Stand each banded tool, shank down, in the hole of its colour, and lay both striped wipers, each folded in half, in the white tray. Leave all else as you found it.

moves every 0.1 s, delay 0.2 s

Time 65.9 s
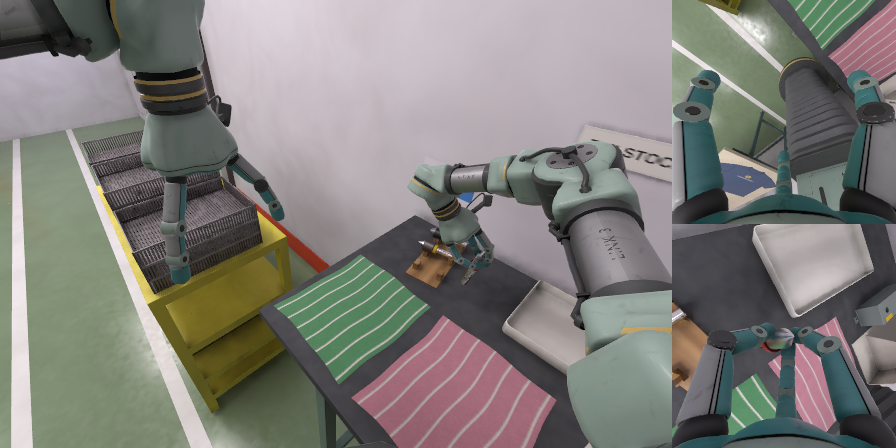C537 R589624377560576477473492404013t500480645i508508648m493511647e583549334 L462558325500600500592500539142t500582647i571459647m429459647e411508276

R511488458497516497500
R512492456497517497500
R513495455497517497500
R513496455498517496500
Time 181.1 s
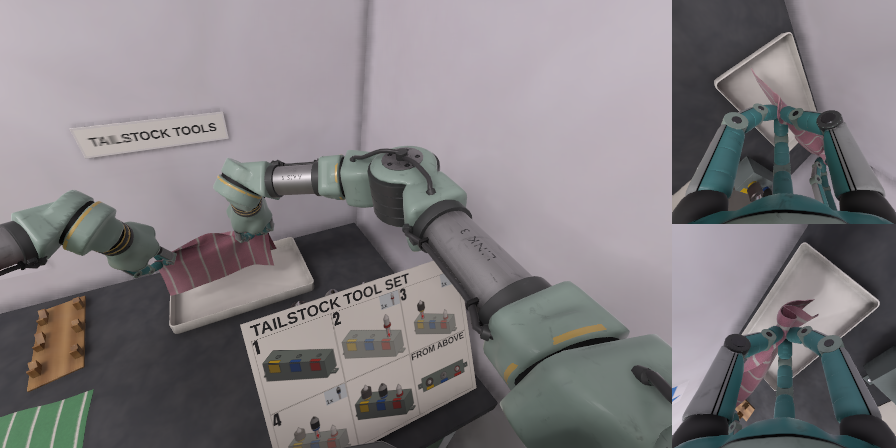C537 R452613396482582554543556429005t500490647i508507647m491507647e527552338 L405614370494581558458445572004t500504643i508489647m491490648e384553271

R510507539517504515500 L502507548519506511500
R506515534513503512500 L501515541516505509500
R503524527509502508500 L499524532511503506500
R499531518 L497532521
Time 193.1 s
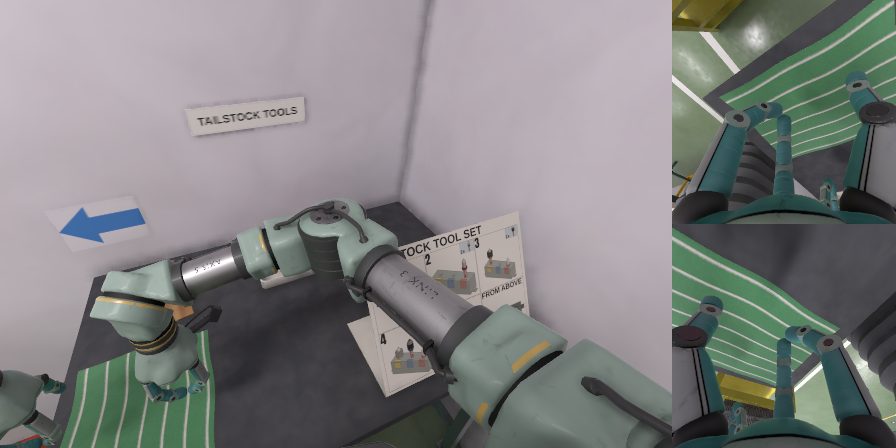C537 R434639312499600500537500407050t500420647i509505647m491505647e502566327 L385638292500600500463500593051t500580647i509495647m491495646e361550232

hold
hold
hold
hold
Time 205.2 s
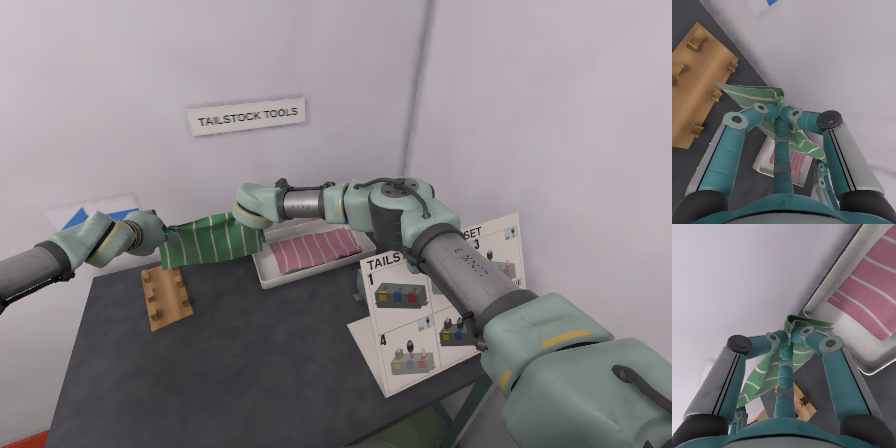C537 R446612412469557576523582447004t500497643i509510648m490509648e529563339 L397613392489556582478418553004t500504643i508490647m490491648e390564276

B512444501
B513438500
B514435500
B514435501
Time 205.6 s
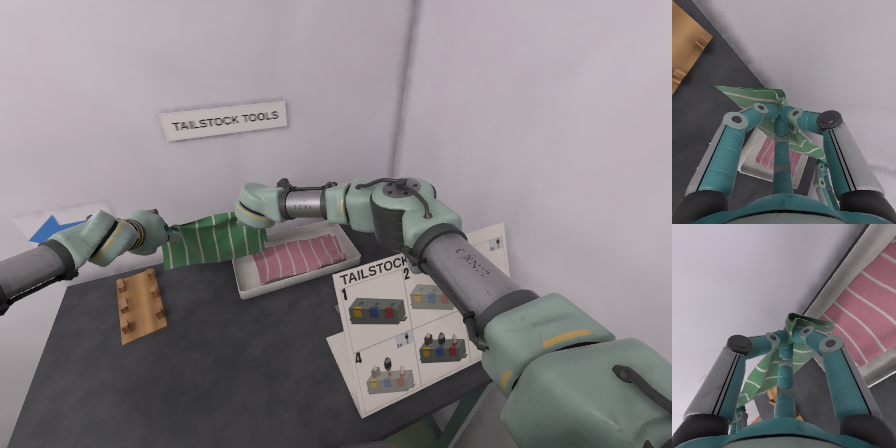C537 R447613413469558575522582447004t500497643i509510648m490509648e529563338 L398613392489556582478418553004t500504643i508490647m490491648e390564276

B514437501
B512441501
B511447500
B509456500
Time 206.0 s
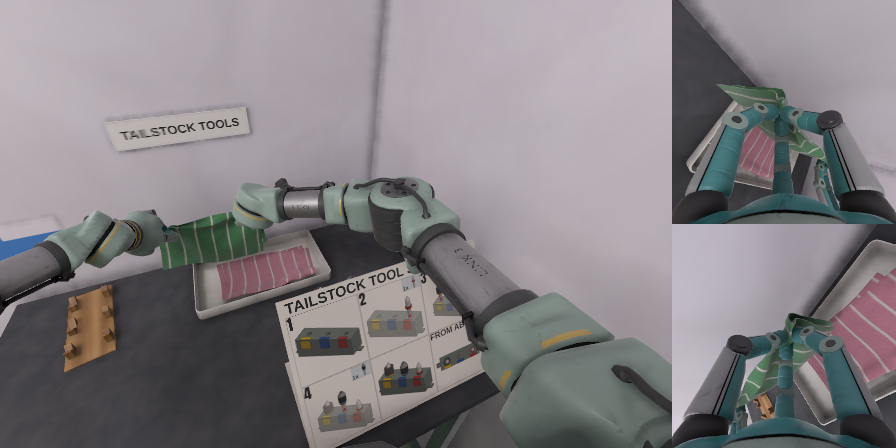C537 R445613412468558575522582447004t500497643i509510648m490509648e527563337 L397613391488556582478418553004t500504643i508490647m490491648e388564275

B507466500
B505477501
hold
hold
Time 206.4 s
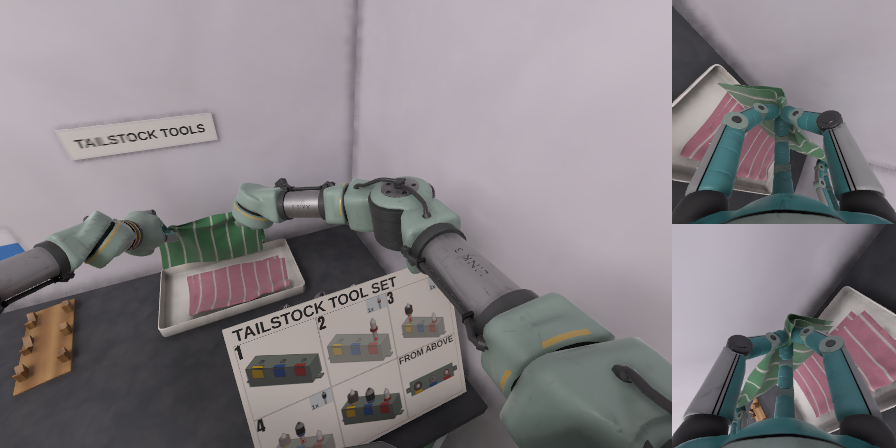C537 R445613411468558575522582447004t500497643i509510648m490509648e525563336 L396612391488556582478418553004t500504643i508490647m490491648e386564274

hold
hold
hold
hold
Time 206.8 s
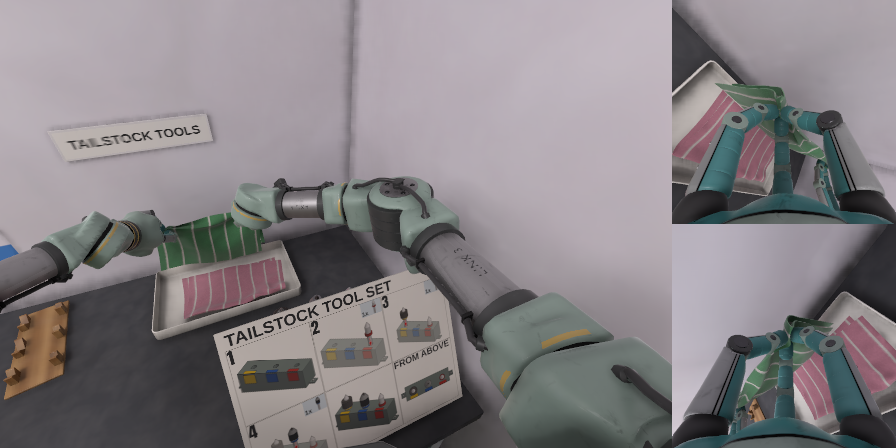C537 R445612412468557575523582447004t500497643i509510648m490509648e527563338 L396613391488556582478418553004t500504643i508490647m490491648e388564275

hold
hold
hold
hold
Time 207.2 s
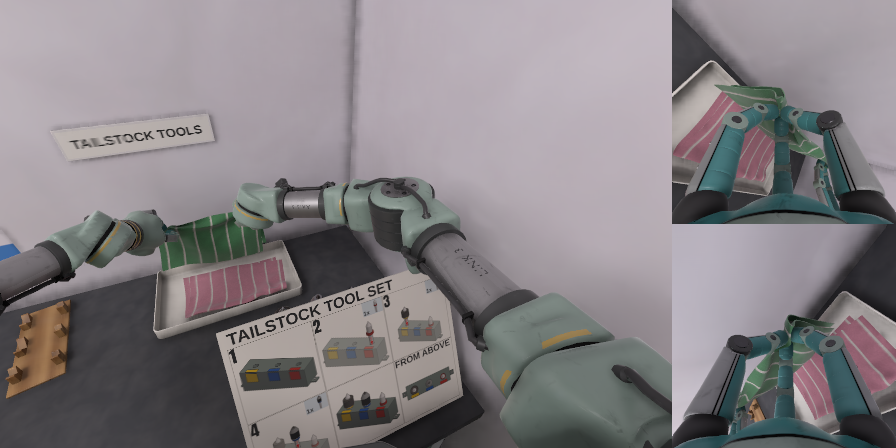C537 R446613412468558575522582447004t500497643i509510648m490509648e527563338 L397613392489556582478418553004t500504643i508490647m490491648e388564275

hold
hold
hold
R502499499
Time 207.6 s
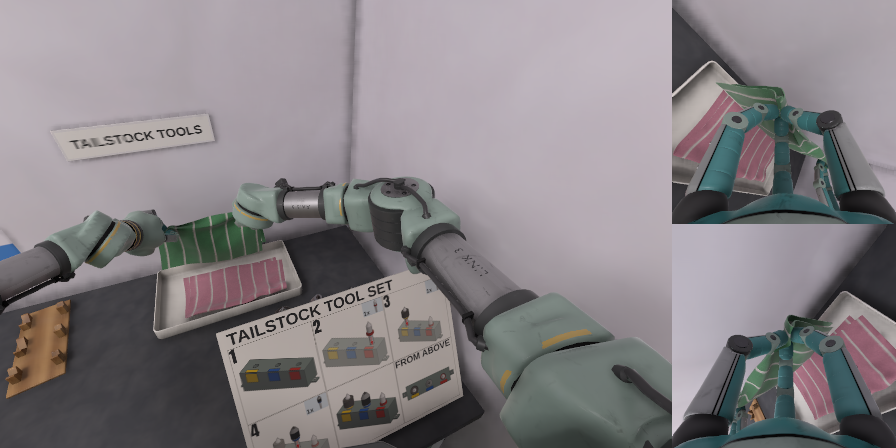C537 R446613412468557575523582447004t500497643i509510648m490509648e527563338 L397613392489556582478418553004t500504643i508490647m490491648e389564275

hold
hold
hold
hold
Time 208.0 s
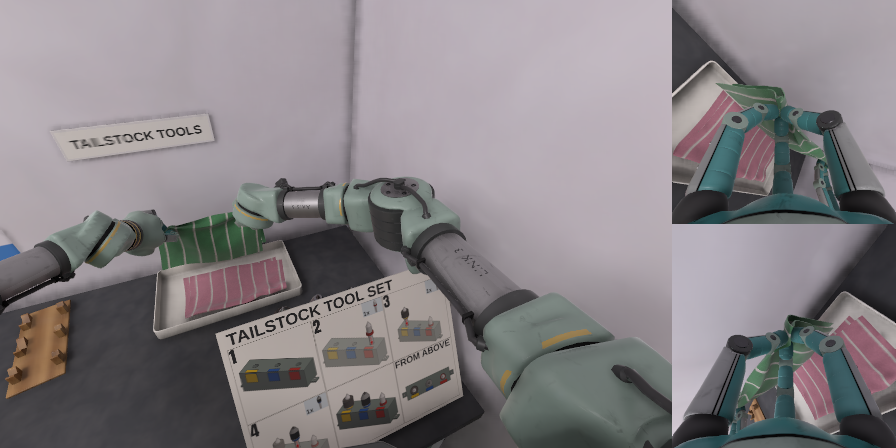C537 R446613412468558575522582447004t500497643i509510648m490509648e527563338 L397613392489556582478418553004t500504643i508490647m490491648e388564275

hold
hold
hold
hold
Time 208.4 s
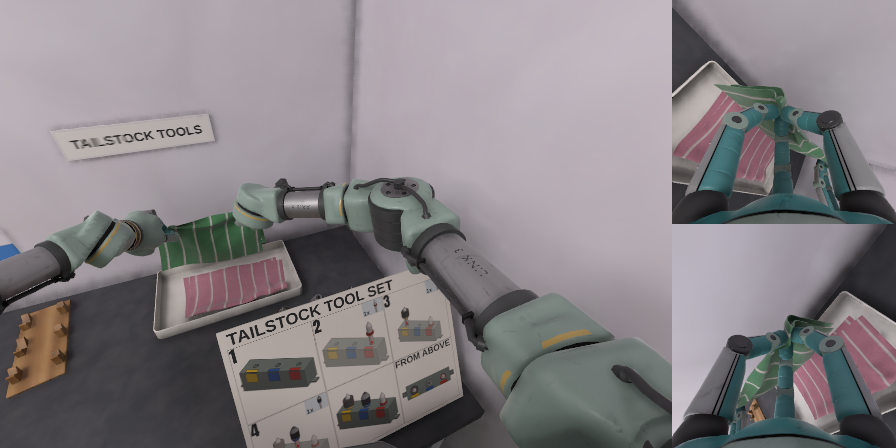C537 R446613412468558575522582447004t500497643i509510648m490509648e527563338 L397613392489556582478418553004t500504643i508490647m490491648e389564275

hold
R504502500 L505502499
R507507502 L507507501500499500500
R506517505 L506517504
R503525507500499500500 L503526506
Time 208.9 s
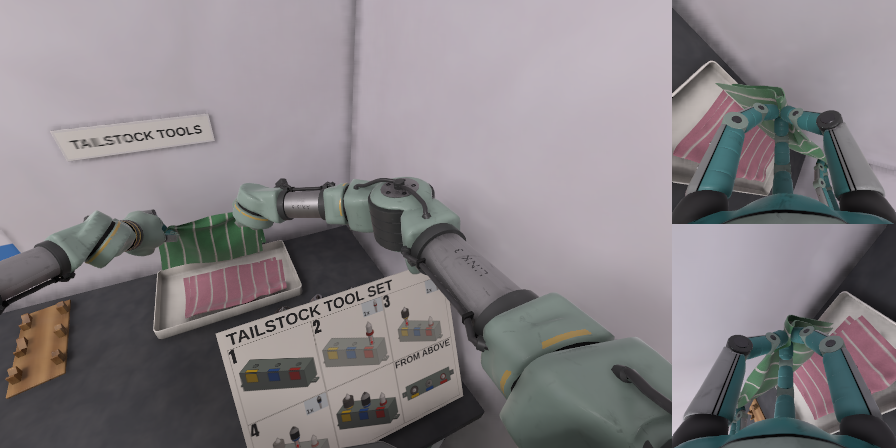C537 R446613412468557575523582447004t500497643i509510648m490509648e527563338 L397613392488556582478418553004t500504643i508490647m490491648e389564275

R500531506 L500532506
R499534504499500500500 L499534504
R500533499497500499500 L501534499499500499500
R503532493495500498500 L503533493497500499500
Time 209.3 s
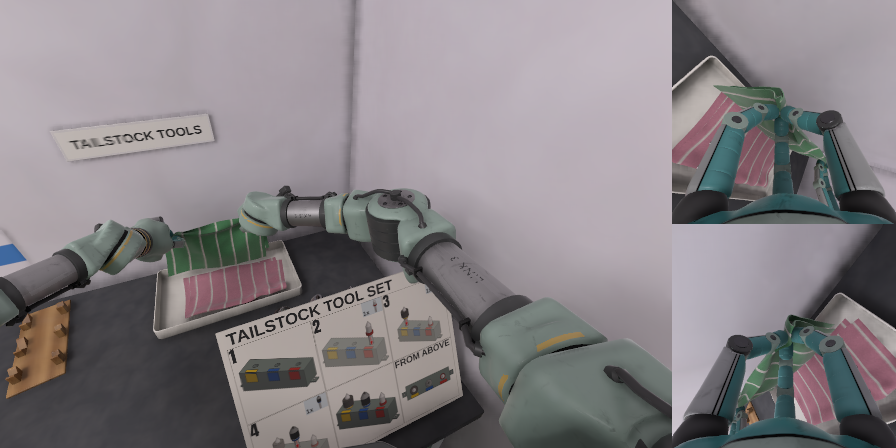C537 R447620415468558575523582447004t500497643i509510648m490509648e526569337 L398620394488557582477418553004t500504643i508490647m490491648e392570277

R506531486493500497500 L506532486495500498500
R509530482490500496500 L509529482493500497500
R510529479487500494500 L510529478491500496500e502505500
R511527477484500493500 L511528476489500495500
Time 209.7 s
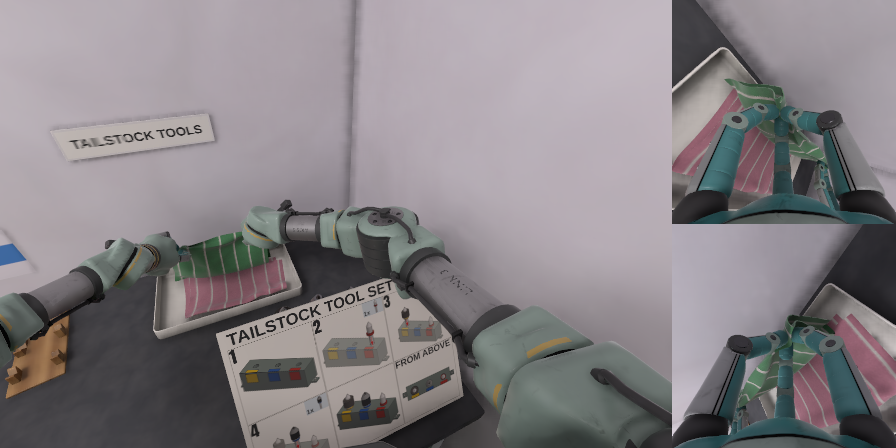C537 R447632414469562572524579443004t500497643i509510648m490509648e523575335 L398632393489559580476420555004t500504643i508490647m490491648e395576278

R511527475483500493500 L511527474488500495500
R511525474482500492500 L512526474487500495500
R511523473483500492500 L513523473488500495500
R512519472483500493500 L513520472488500495500
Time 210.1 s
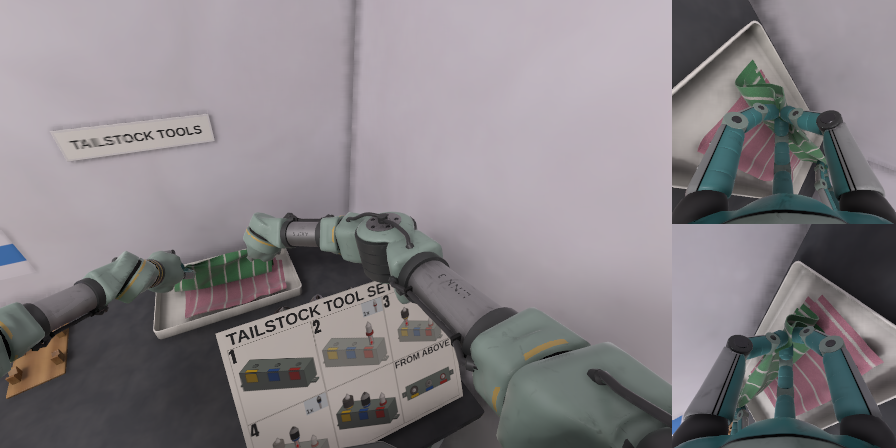C537 R450642407474575561529567431004t500497643i509510648m490509648e523577334 L401642386492568573472428564004t500504643i508490647m490491648e394578277

R512516472484500494500 L512516472489500495500
R512513473486500494500 L512513473490500496500
R510509477488500495500 L510510477491500497500
R508506482491500496500 L509507481493500497500
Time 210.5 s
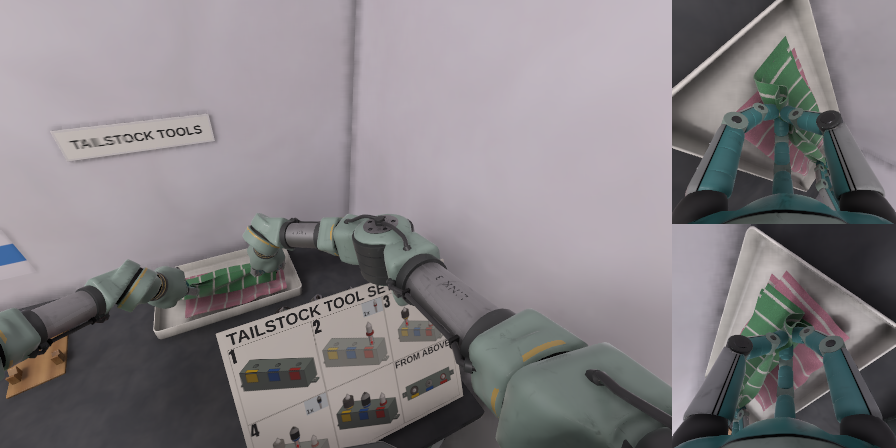C537 R454650398481587546534550420004t500497643i509510648m490509648e522577334 L405650377496577563469439573004t500504643i508490647m490491648e393578276

R506503488
R503500493497500499500
L502499497
R502498498
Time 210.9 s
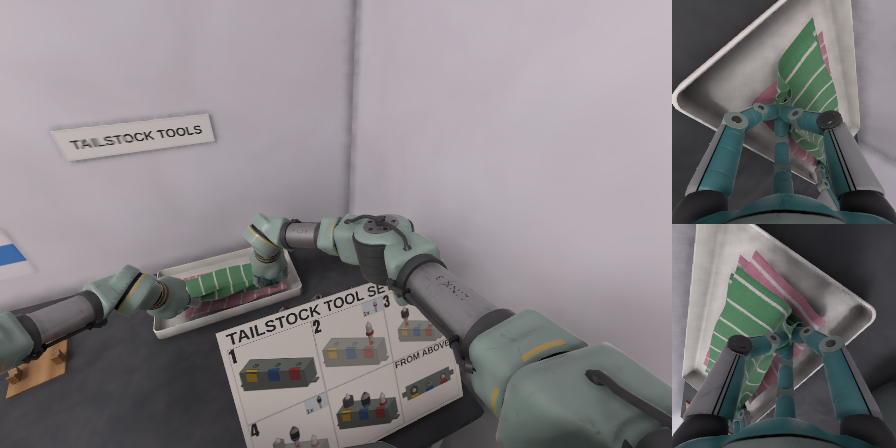C537 R456654392485592535536538415004t500497643i509510648m490509648e522577334 L408654371499583556467447578004t500504643i508490647m490491648e391577275

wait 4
R502498498
hold
hold
hold
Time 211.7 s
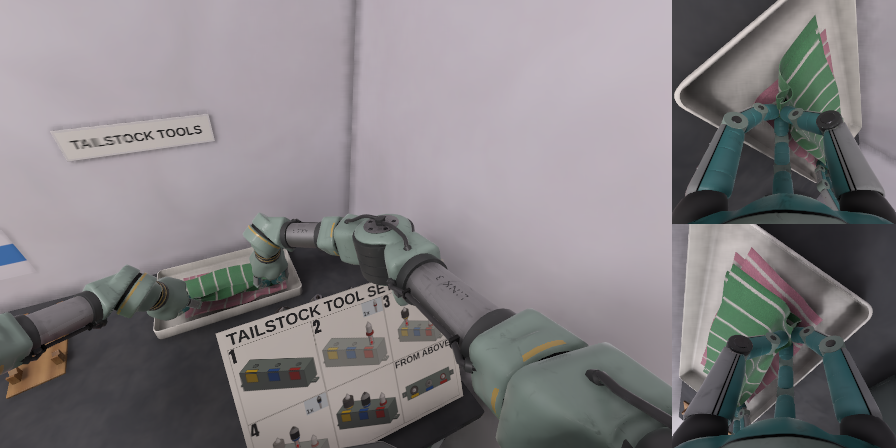C537 R456654391485593534536537415004t500497643i509510648m490509648e522577334 L408654371499583556466447578004t500504643i508490647m490491648e391577274

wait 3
Rt500486504i505498498m496498498 Lt500514504i506502500m495502499
Rt500474504i513502498m487503498 Lt500526504i516498499m486497499
Rt500467502i523508497m478509497 Lt500534502i525492498m477491498
Rt500472500i522512500m477513500 Lt500527500i522489499m478488499
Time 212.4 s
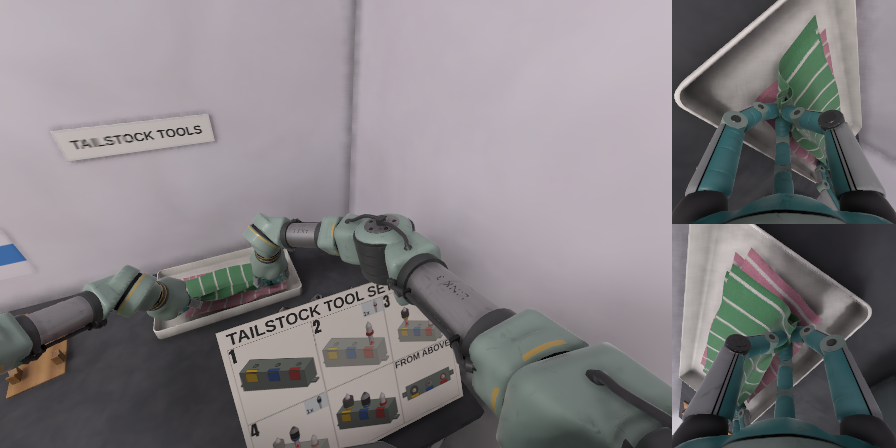C537 R457654391485593534536537415008t500491645i511508647m489507647e522577334 L408654371499583556466447578010t500510645i511491647m488492647e391577274

Rt500486500i515509501m485509501 Lt500513499i513491500m486491500
Ri506505501m493505501 Lt500503500m494495501
hold
Rt500501500
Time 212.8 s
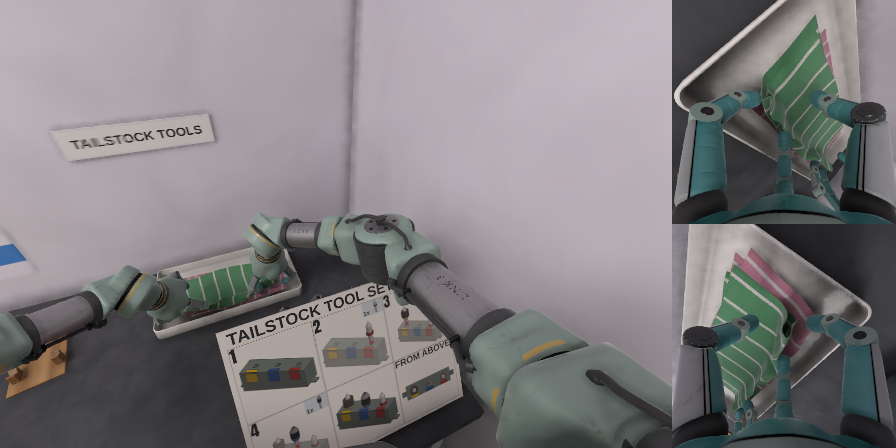C537 R457654391485593534536537415063t500459646i534519646m466519646e522577334 L408654371499583556466447578063t500541646i534481646m466481646e391577274

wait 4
R502496497 L501496497
R503488495 L503488494
R505478492 L504478491
R506469489 L506469488
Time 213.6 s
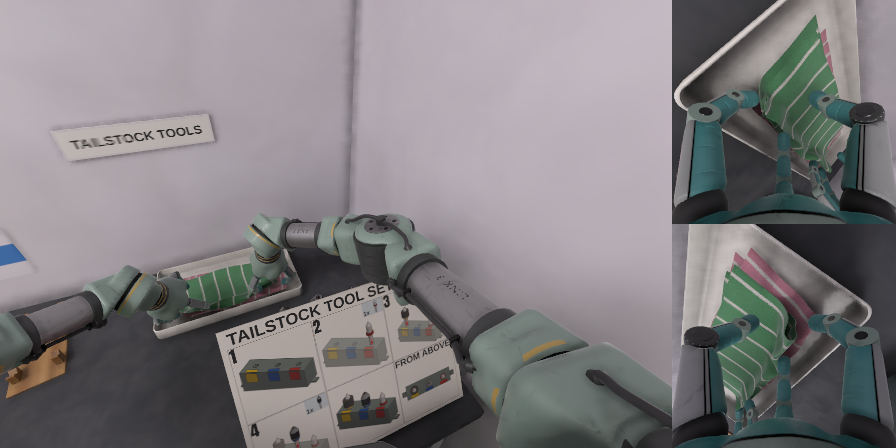C537 R457654391485593534536537415064t500460647i534520646m465520647e522577334 L408654371499583556466447578064t500540646i534480646m465480647e391577274

R507464486 L506465486
R507462485 L507462485
R508460483 L508460483e488473493
R510458479 L510458479e487470491
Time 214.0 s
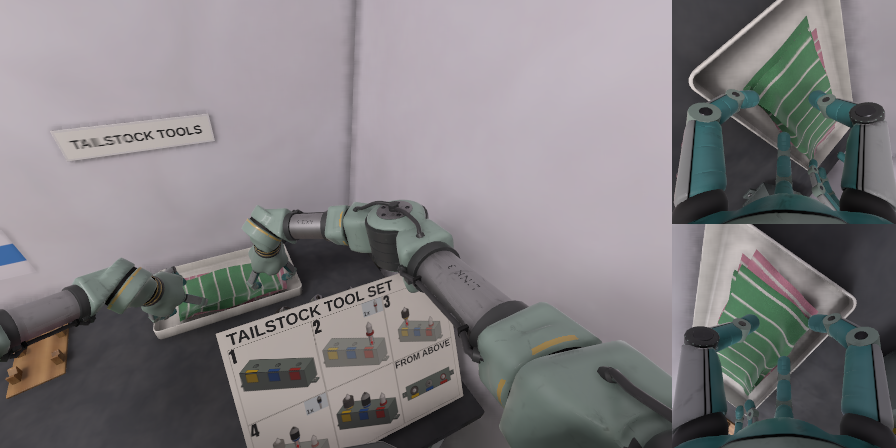C537 R458646389485593534536538415064t500460647i534520646m465520647e528571337 L409646368499583556466447578064t500540646i534480646m465480647e387572272

R512456473 L512457474
R515455467 L514456467
R517455462 L516455462
R518455460 L517455460
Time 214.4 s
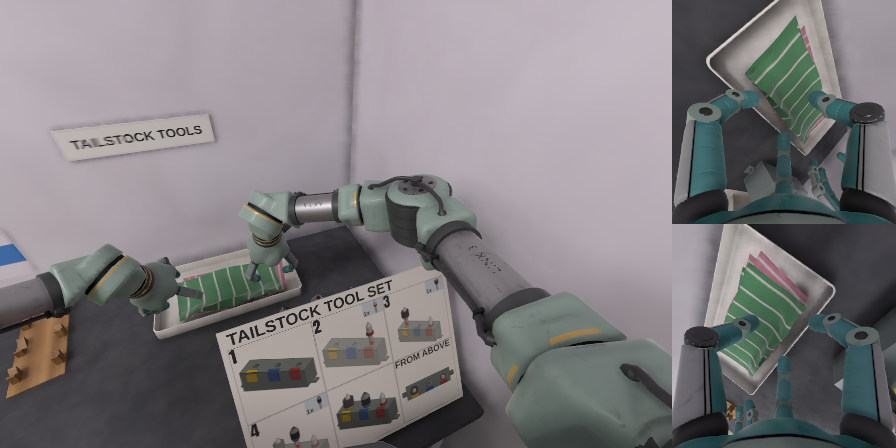C537 R460633382485593535536538415064t500460647i534520646m465520647e535561339 L412633362499583556467447578064t500540646i535480646m465480647e382562268

R517458461 L517458461
R515464466 L515464466
R511472474 L511472474
R507483484 L507483485
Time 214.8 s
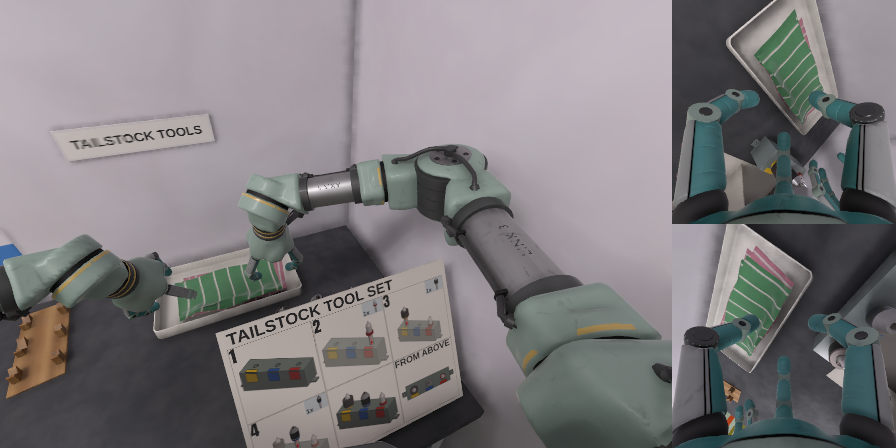C537 R466618370485592535536538415064t500460647i534520646m465520647e544550341 L416618350499583556466447578064t500540646i535480646m465480647e376552262

hold
R502498497500500499500 L502497498
R501499499
hold
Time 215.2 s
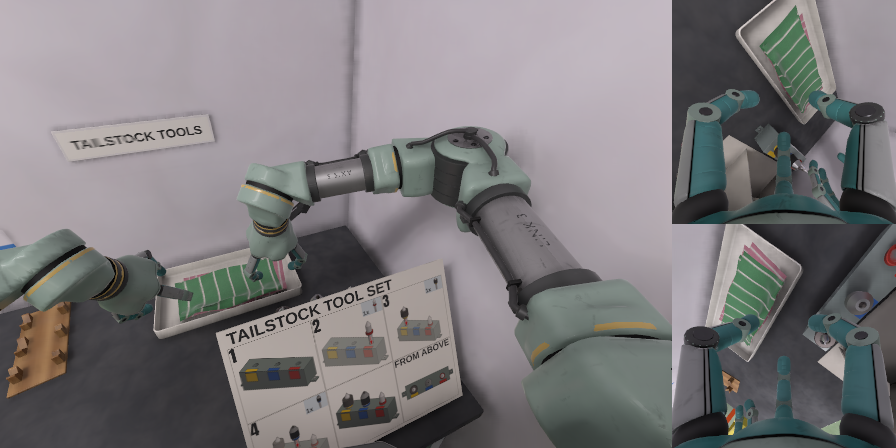C537 R468611364485593535536538415064t500460647i534520646m465520647e547545341 L419612343499583556466447578064t500540646i535480646m465480647e374548259

hold
hold
R500498499
hold
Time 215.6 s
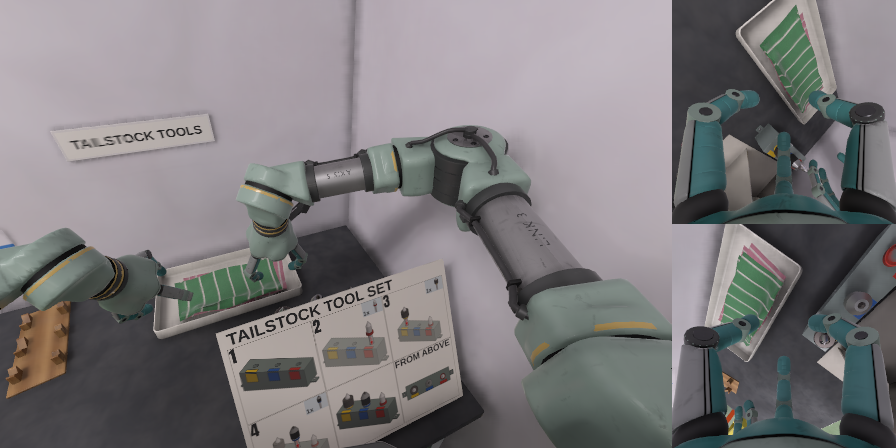C537 R468611364486593535536537415064t500460647i534520646m465520647e547545340 L419612343499583556466447578064t500540646i535480646m465480647e374548259

hold
R500499499
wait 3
R495492497 L496492496
R489484494 L489484494
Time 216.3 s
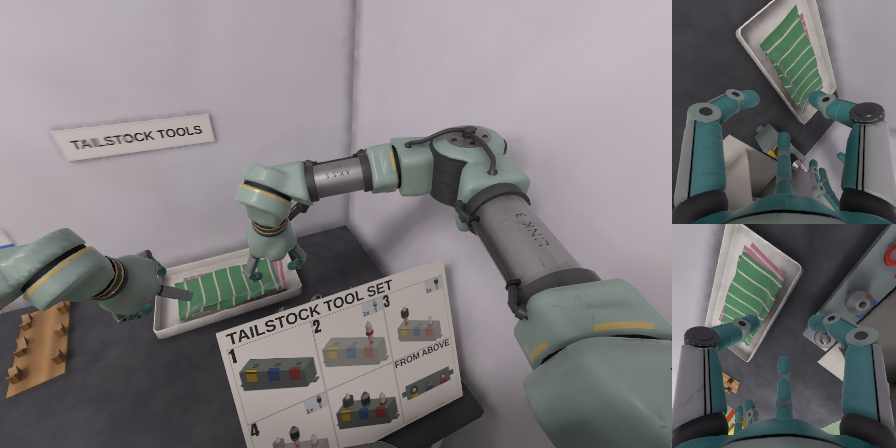C537 R468611364486593535536538415064t500460647i534520646m465520647e546545340 L419612343499583556466447578064t500540646i535480646m465480647e374548259

R480473490 L480473490e492482483
R475466487 L474466487e489479476
R471461485e470475492 L470461485
R470460486e469474490 L470461485
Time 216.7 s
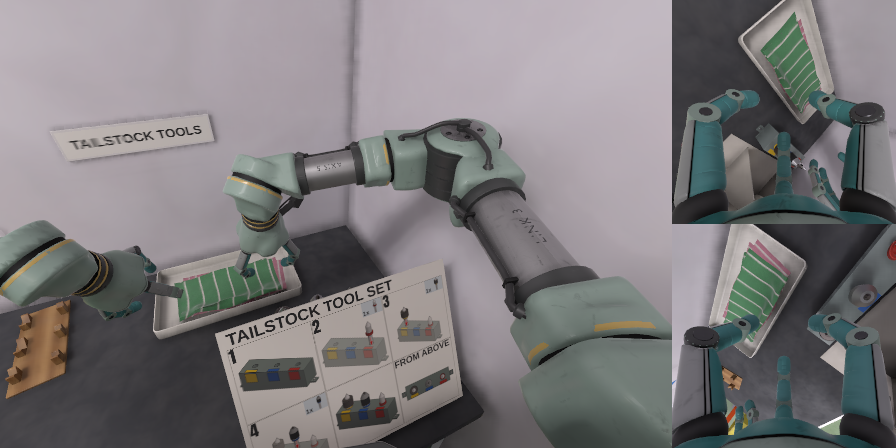C537 R464606362486593535536537415064t500460647i534520646m465520647e543543340 L415606341499583556467447578064t500540646i535480646m465480647e372545255

R474465487 L474465487
R480473490 L480472491
R489483494 L489482494
R495490497
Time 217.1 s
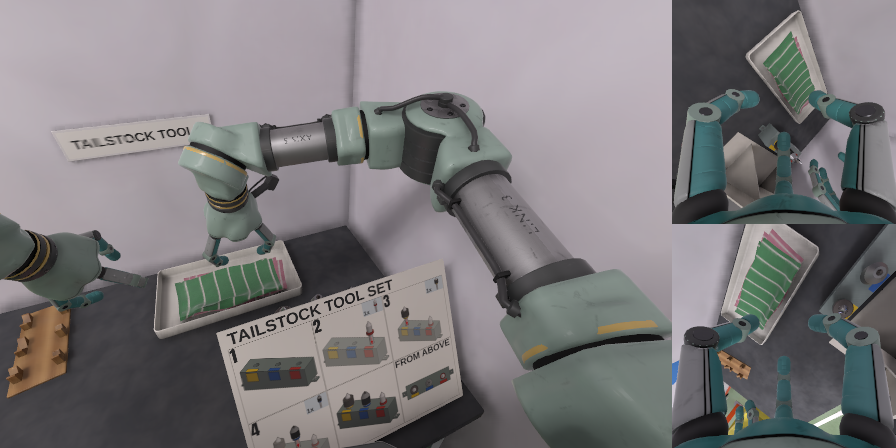C537 R454594358486593535536538415064t500460647i534520646m465520647e534534337 L406595337499583556467447578064t500540646i535480646m465480647e369538246

hold
hold
hold
hold
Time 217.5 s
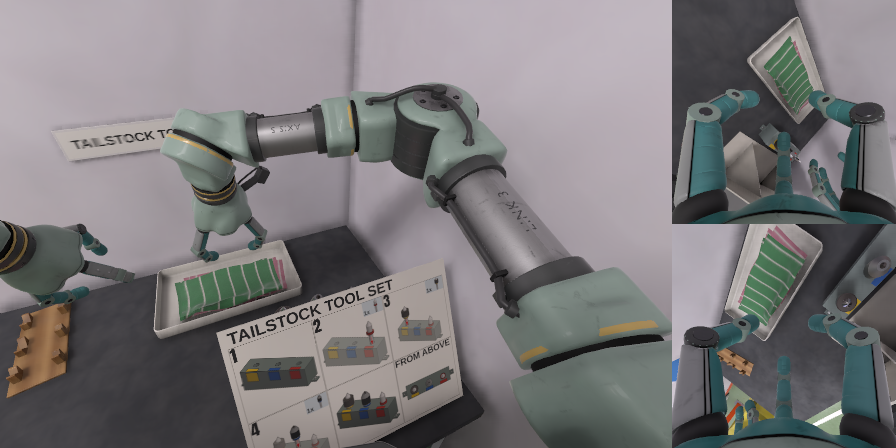C537 R452591357486593535536537415064t500460647i534520646m465520647e531531336 L403591336499583556467447578064t500540646i535480646m465480647e368537243

hold
hold
hold
hold
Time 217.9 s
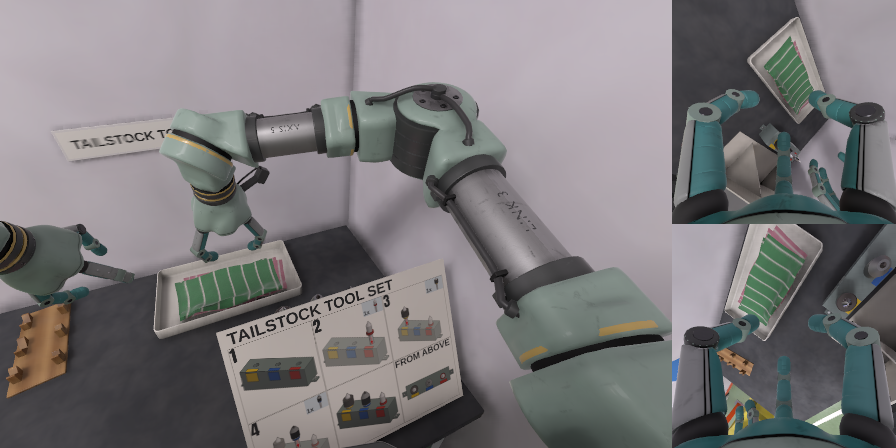C537 R452591357486593535536538415064t500460647i534520646m465520647e531531336 L403592336499583556466447578064t500540646i535480646m465480647e368537243

hold
hold
hold
hold
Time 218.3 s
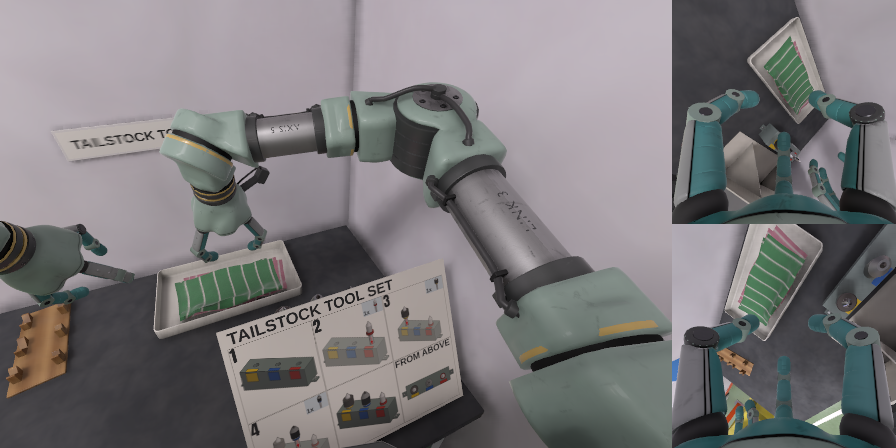C537 R452591357486593535536538415064t500460647i534520646m465520647e531531336 L403592336499583556466447578064t500540646i535480646m465480647e368537243

hold
hold
hold
hold
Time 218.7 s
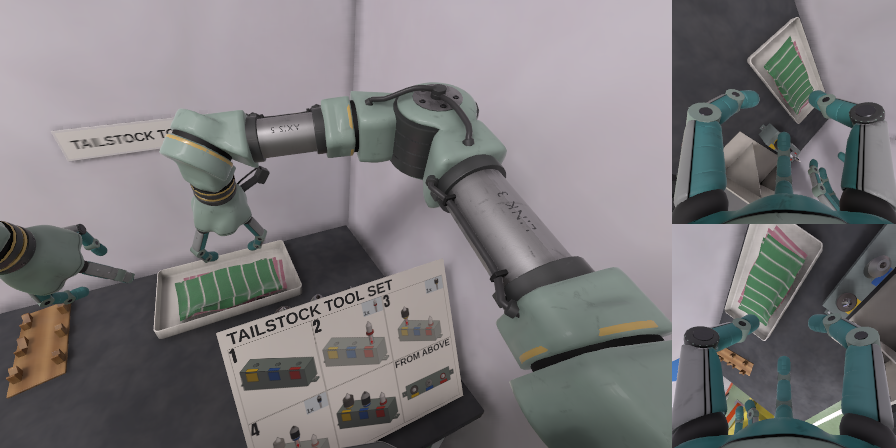C537 R452591357486593535536538415064t500460647i534520646m465520647e531531336 L403592336499583556466447578064t500540646i535480646m465480647e368537243

done
